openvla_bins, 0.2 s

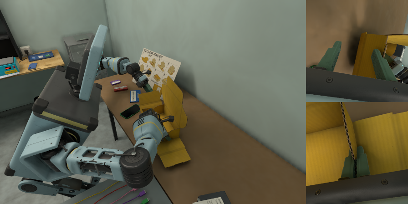R 84 196 983, 50 59 64, 32 56 -77, 2. L -12 -59 1210, 59 81 -4, 20 -19 -96, 59. Base. Camera 783, -3 -81 -59

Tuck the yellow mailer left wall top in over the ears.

126 135 139 128 128 128 0 136 143 112 119 130 126 184 128 128 128
